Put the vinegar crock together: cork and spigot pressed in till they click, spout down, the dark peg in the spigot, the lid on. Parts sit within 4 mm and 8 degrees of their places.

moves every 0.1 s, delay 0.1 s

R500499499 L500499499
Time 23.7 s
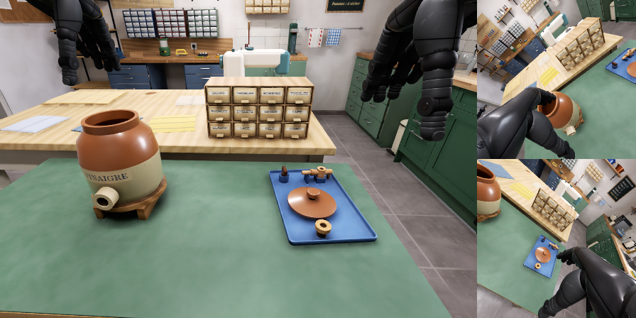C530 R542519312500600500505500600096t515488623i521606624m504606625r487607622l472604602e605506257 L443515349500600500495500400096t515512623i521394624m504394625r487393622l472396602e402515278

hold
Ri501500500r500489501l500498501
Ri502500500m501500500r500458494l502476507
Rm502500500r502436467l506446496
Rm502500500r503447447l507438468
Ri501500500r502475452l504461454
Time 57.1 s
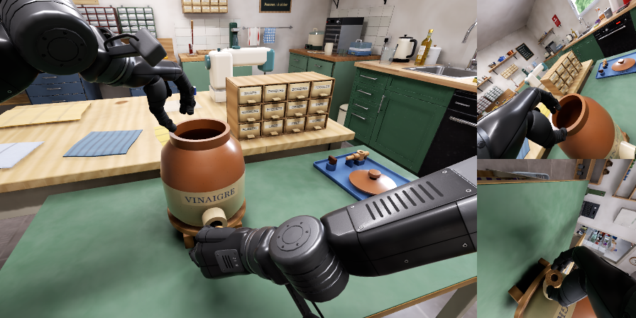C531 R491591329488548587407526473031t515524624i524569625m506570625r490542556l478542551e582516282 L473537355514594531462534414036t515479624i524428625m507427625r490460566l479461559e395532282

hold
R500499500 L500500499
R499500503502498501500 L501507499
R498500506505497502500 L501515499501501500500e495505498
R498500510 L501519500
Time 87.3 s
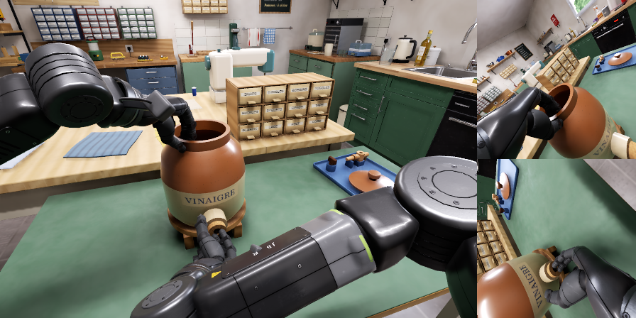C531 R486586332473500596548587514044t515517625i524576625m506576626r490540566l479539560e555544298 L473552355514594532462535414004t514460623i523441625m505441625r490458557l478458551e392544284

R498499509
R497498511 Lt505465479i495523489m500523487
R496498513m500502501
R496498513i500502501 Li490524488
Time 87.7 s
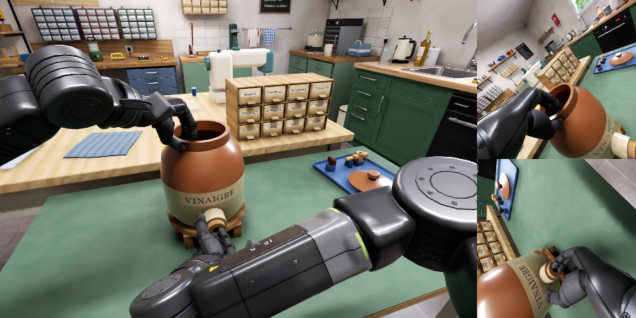C530 R486586334473502596549587512043t515517625i524575625m507574624r490540566l479539560e555545299 L473552356514594532462535414003t514459623i526440626m506441625r490457556l478458551e392545285

Ri500503501m500503501 Lt508467481i496526488
Rm500504502
hold
Ri499504502 L501502496
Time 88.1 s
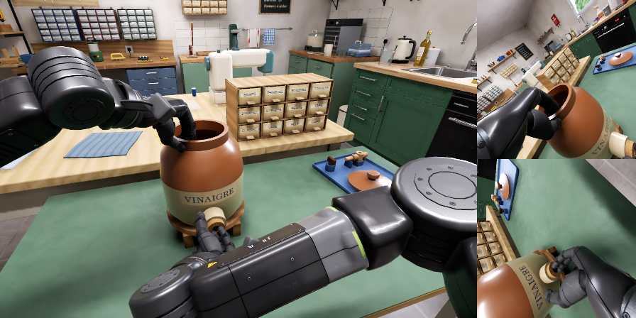C530 R486586335474502596549586511042t515517625i524575624m507574624r490540566l479539560e554545299 L473552356514594532462535414003t512458622i524439626m505441626r490457556l478458551e392545285

R497498509t500504500i500500502m499501502 Lt507475487i497521491m500518490
R498498505t500506499i499500501m500500501 Lt502491497i499507498m500507498
R499498501t501518496i499493499m500494499r500501498l500501498 L501501496t500501500i499500500m499500500
R501498496t502529491i498486497m499487496r500500497l501500497 Lt498501500i498499500m498499500
R503498489t502526492i498485497m499486496r500500497l501500497 L502500497t499502500i499499500m499499499
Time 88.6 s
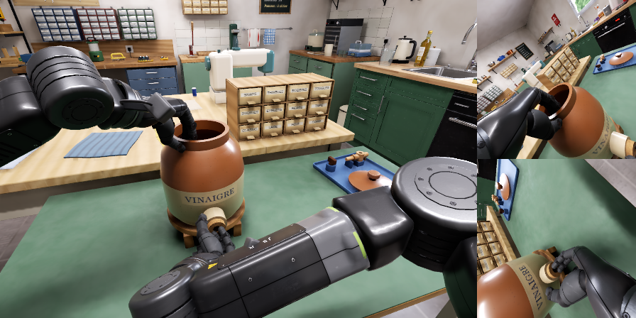C530 R486586334474502597549586512035t515524624i524574625m507574625r490540566l479539559e555545298 L473552356514594532462535414005t513459622i525438626m507439626r490457556l478458551e392545285

R505498484t499488503i501503501m500503502r500500502l500500501 L501499497t500502500i499499499m499499499
R506498482r500500502l500500502 L501496497t500508500i499496499m499496499r500501501l500501501
R505498485 L501489497t501515501i499490499m499489499r500503503l500500503e501492499
R504499489r500500501l500500501 L501480498t502517502i500487499m500486499r500502506l500501504
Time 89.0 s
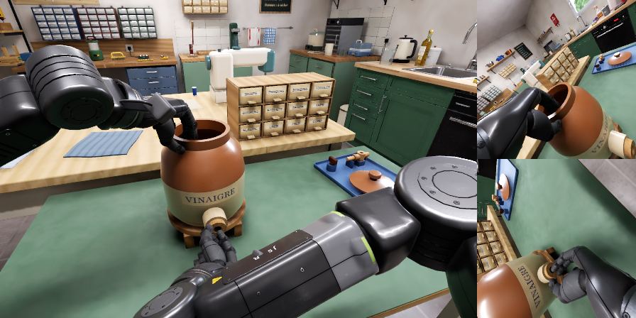C531 R488586329472500596548587514023t516531623i524569625m506569625r490540565l479539558e556544298 L473552355514594531462534414011t512462622i523435626m505436626r490457556l478458551e392545284

R503499493m500501500 L502472499i500492500m501491500r500501504l501503504
L502467499t502506501i501499500m501499500r500500503l501502505
L502467499i500503500r500500502l500500503
L501472499t501501500r500500502l500500503
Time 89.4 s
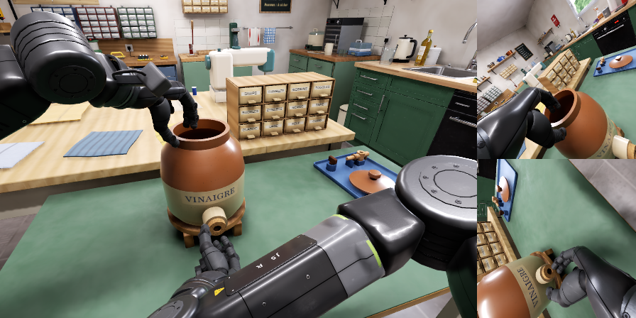C531 R488586326472500596548587514036t515522624i524572625m506572625r490540566l479539559e556544298 L473543355514594531462534414039t514478624i523424625m506425625r490460561l478461556e394539285

L501482499r500500502
Li500501500r500500502
Lr500500502l501500501
Lr500500502
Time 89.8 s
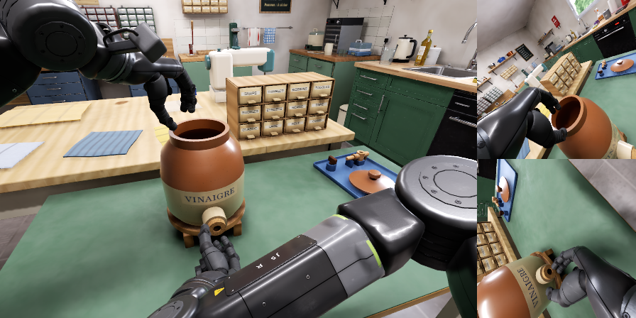C531 R488586326472500596548587514036t515521624i524572625m506572625r490540566l479539559e556544298 L473536355514594531462534414037t515479624i523427625m506427625r490460564l478461559e396536285

hold
B501498499
B504494495
B508486490
B513478485
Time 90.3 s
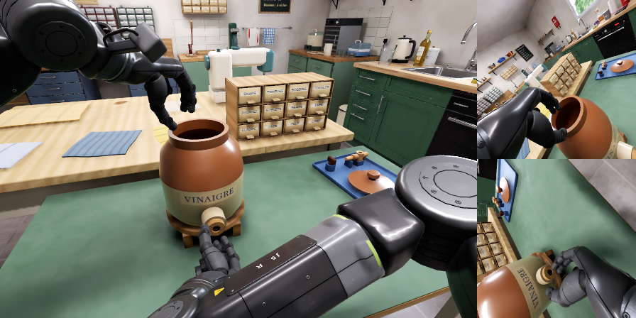C531 R489586326472500596548587514036t515521624i524572625m506572625r490540566l479539559e557544298 L473536355514594531462534414037t515479624i523427625m506427625r490460566l479461560e397536286

B517470480
B520464475
B524457470
B527452466
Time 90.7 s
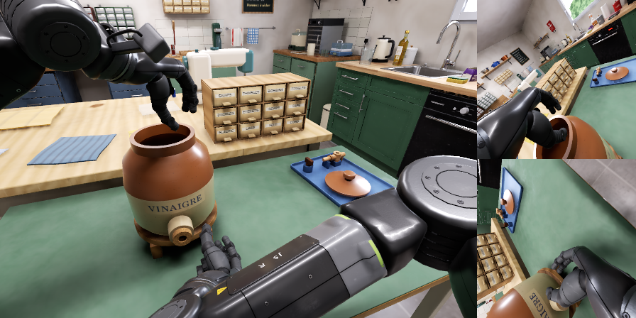C531 R489586327473500596548587514036t515521624i524572625m506572625r490540566l479539559e557544298 L474536355514594531462534414037t515479624i523427625m506427625r490460566l479461560e398536286

B529447463
B531442460
B533438457
B534437455
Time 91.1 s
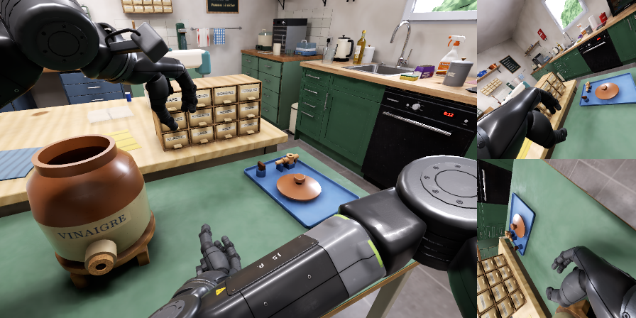C531 R489586326473500596548587514036t515521624i524572625m506572625r490540566l479539559e557544298 L474536355514594531462534414037t515479624i523427625m506427625r490460566l479461560e397536285

B535436455
B536434455
B535435455
B534437456
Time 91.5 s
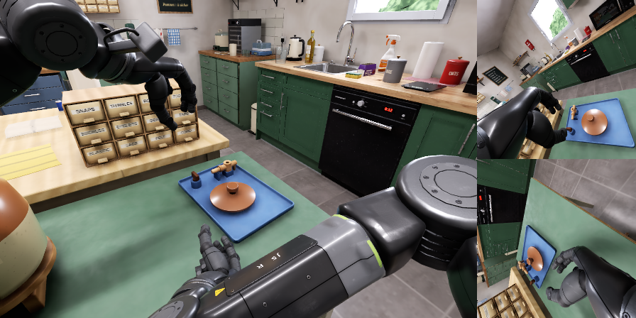C531 R489586326472500596548587514036t515521624i524572625m506572625r490540566l479539559e556544298 L474536355514594531462534414037t515479624i523427625m506427625r490460566l479461560e397536285

B533440458
B531443461
B528447463
B526451466
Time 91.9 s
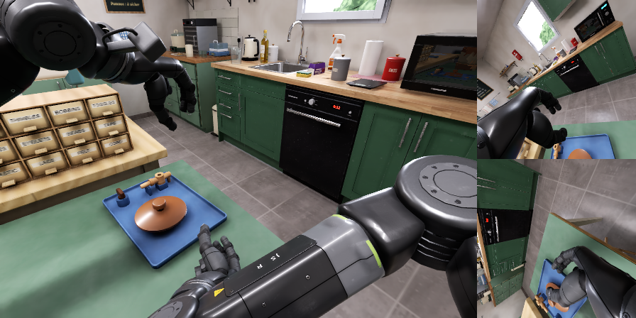C531 R488586326472500596548587514036t515521624i524572625m506572625r490540566l479539559e555544297 L473536354514594531462534414037t515479624i523427625m506427625r490460566l479461560e395536284

L501498498 B524458470
B520465475
B517471480
B512479485
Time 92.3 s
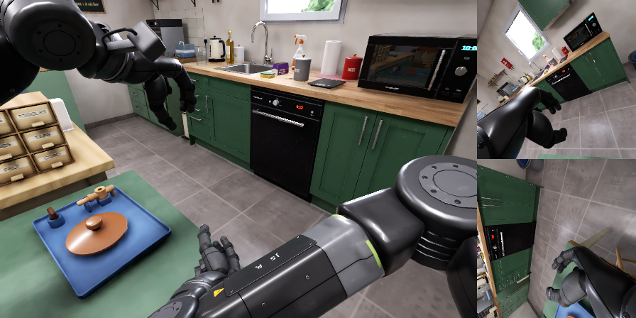C531 R488586326472500596548587514036t515521624i524572625m506572625r490540566l479539559e555544297 L473536354514594531462534414037t515479624i523427625m506427625r490460566l479461560e395536285

B508486490
hold
hold
hold
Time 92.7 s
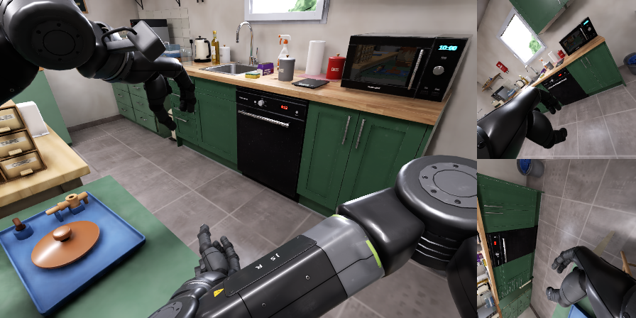C531 R488586326472500596548587514036t515521624i524572625m506572625r490540566l479539559e555544297 L473536354513594531462534414037t515479624i523427625m506427625r490460566l479461560e395536285

hold
hold
hold
hold
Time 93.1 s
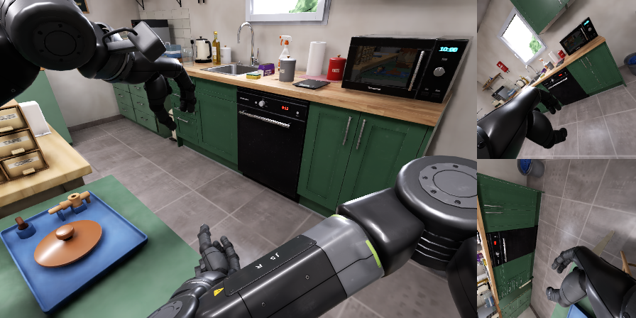C531 R488586326472500596548587514036t515521624i524572625m506572625r490540566l479539559e556544298 L473536355514594531462534414037t515479624i523427625m506427625r490460566l479461560e396536285

hold
hold
L495504508499496500500
L488510518497491501500
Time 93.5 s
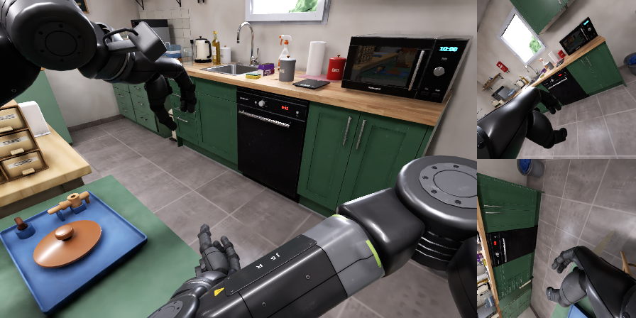C531 R488586326472500596548587514036t515521624i524572625m506572625r490540566l479539559e556544298 L473536355514594531462534414037t515479624i523427625m506427625r490460566l479461560e396536285

L478518529496486501500
L470522535495483501500
L463527536494481501500
R501499499 L458529534494479502500
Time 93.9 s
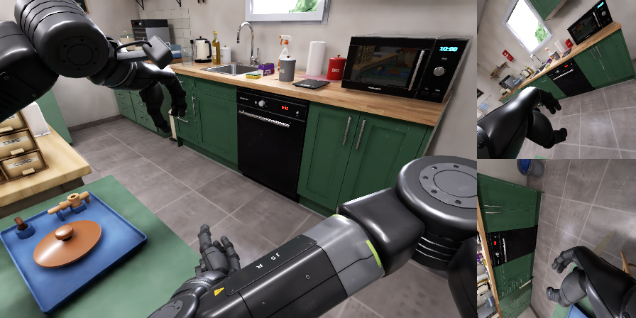C531 R488586326472500596548587514036t515521624i524572625m506572625r490540566l479539559e556544298 L466542364508596528475530408037t515479624i523427625m506427625r490460566l479461560e397538287

L455530529494479502500e501507503
L453529525494479502500e499504500
L453528519494479502500e499504500
L455525514495479502500
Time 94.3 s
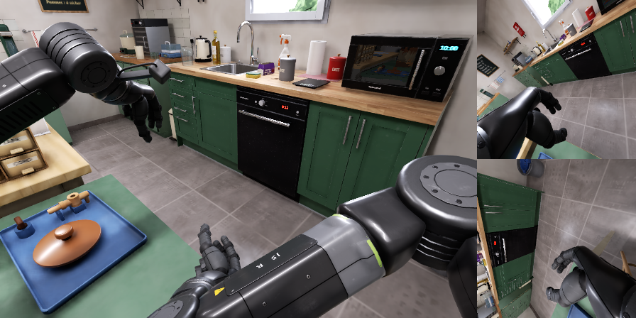C531 R489585326472500596548587514036t515521624i524572625m506572625r490540566l479539559e556544298 L448554376500598521501521402037t515479624i523427625m506427625r490460566l479461560e398540288

L456526509494478502500
L455527507494478502500
L453527504494478502500
L450527502494478502500
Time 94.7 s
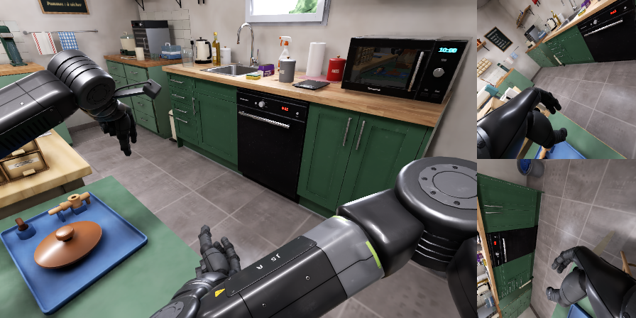C530 R489586326472500596548587514036t515521624i524572625m506572625r490540566l479539559e556545298 L431565381493599512527513405037t515479624i523427625m506427625r490460566l479461560e398543289

L448528499494478501500
L447528496494479501500e497506500
L446529494493479502500
L445528493494479502500
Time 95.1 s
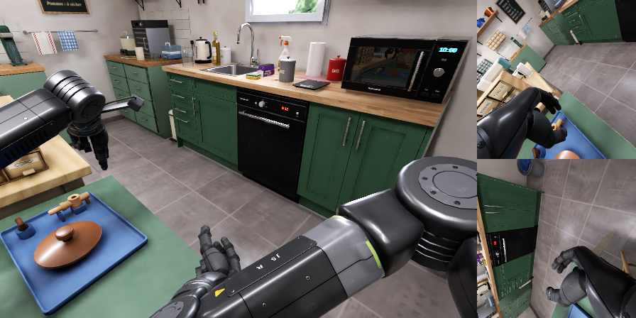C531 R489586326472500596548587514036t515521624i524572625m506572625r490540566l479539559e556544298 L411576381490600501553506415037t515479624i523427625m506427625r490460566l479461560e397547288

L448527493494480502500
L451525493495481502500
L461520494495485502500
L471514494497489501500
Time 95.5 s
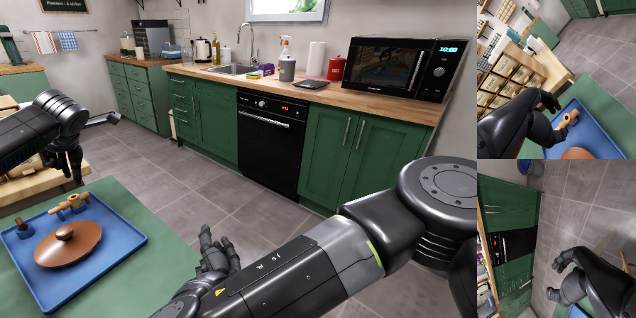C531 R489586326472500596548587514036t515521624i524572625m506572625r490540566l479539559e556544298 L391587378489599490573501432037t515479624i523427625m506427625r490460566l479461560e397550289

L485507496
hold
hold
L501498499
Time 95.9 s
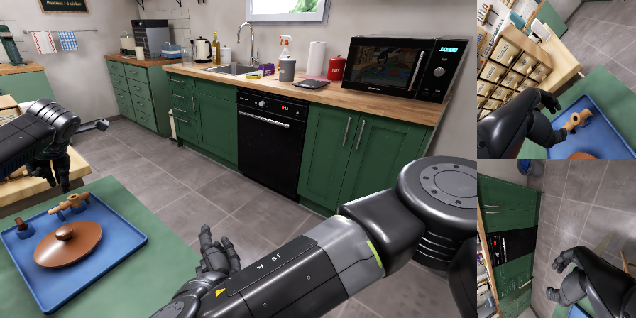C531 R489586326472500596548587514036t515521624i524572625m506572625r490540566l479539559e556544298 L383591377490599487580500439037t515479624i523427625m506427625r490460566l479461560e398551289

hold
L502503501500499500500
L505511504
L508519507
L508522507499500501500
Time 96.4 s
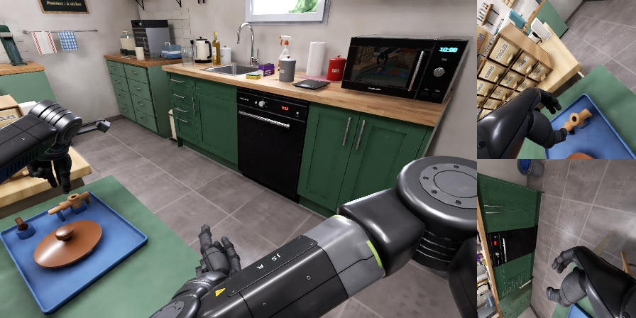C531 R489586326472500596548587514036t515521624i524572625m506572625r490540566l479539559e556544298 L383593378490599486580500440037t515479624i523427625m506427625r490460566l479461560e399552290

L507520506
L505517503
L503514501e503505502
L501513499e501504501
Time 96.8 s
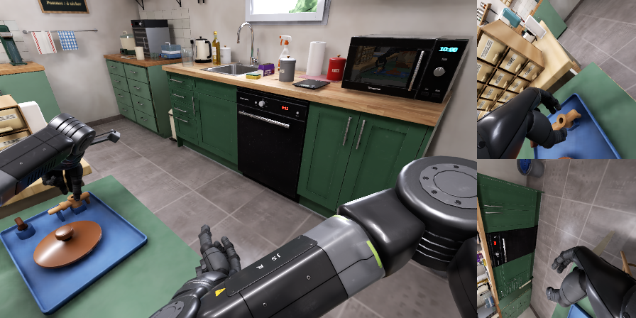C531 R489586326472500596548587514036t515521624i524572625m506572625r490540566l479539559e556544298 L386601380489598485580500440037t515479624i523427625m506427625r490460566l479461560e402556293

L501510499
hold
hold
hold
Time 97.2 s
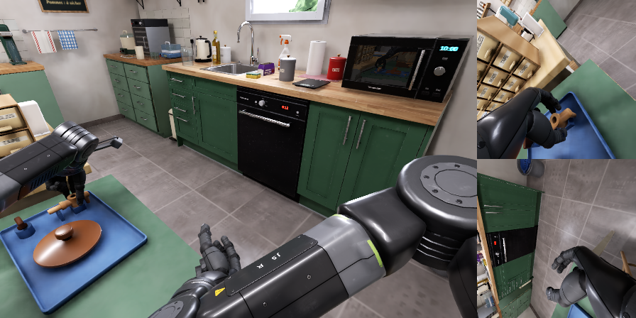C531 R489586326472500596548587514036t515521624i524572625m506572625r490540566l479539559e556544298 L386605380489598485580500440037t515479624i523427625m506427625r490460566l479461560e402557293

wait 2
Lt500495500i500505500m500505500
hold
Li500505500m500505500
Lt500496500i500505500m500505500
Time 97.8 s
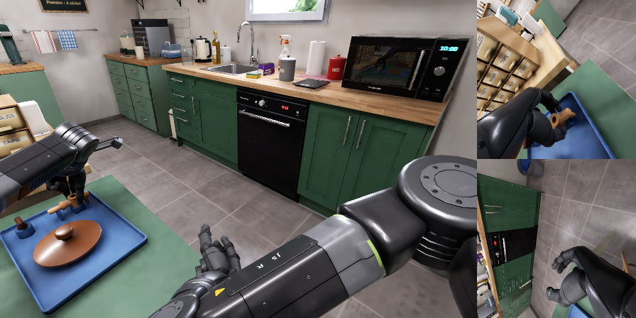C531 R489586326472500596548587514036t515521624i524572625m506572625r490540566l479539559e556544298 L386605380489598485580500440028t515475624i523432625m506431625r490460566l479461560e402557293

Lt500496500i500505500m500505500
Lt500496500i500505500m500505500
Lt500501500i500505500m500499500
Li500505500m500499500
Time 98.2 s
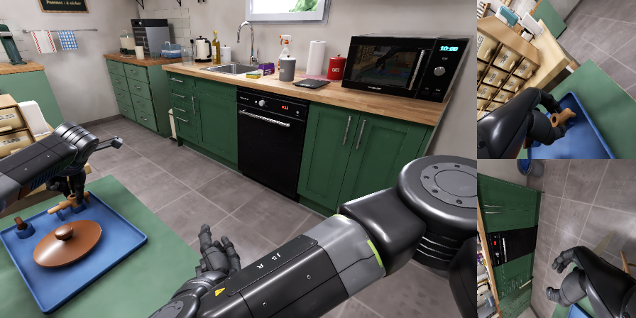C531 R489586326472500596548587514036t515521624i524572625m506572625r490540566l479539559e556544298 L386605380489598485580500440022t515473625i524437626m506435626r490460566l479461560e402557293

Lt500498499i500501499m500502499
Lt501490498i500502499m500505499r500500499l500500499
Lt501484496i499504498m500508497r500500497l500500497
Lt501487497i499504499m500506498
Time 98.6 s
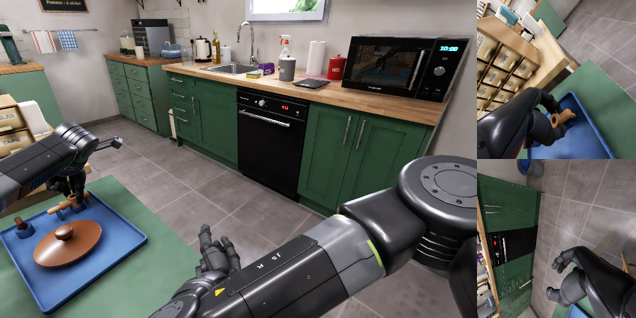C531 R489586326472500596548587514036t515521624i524572625m506572625r490540566l479539559e556544298 L386605380489598485580500440021t515472624i524438625m506435625r490460565l479461559e402557293

Lt501488497i499505499m500507498r500500497
Lr500500497l501499498
R502498499500501502500 L501497499l501499498
R503496499500503504500 L501493499i499505498m500507497r500500497l501499498
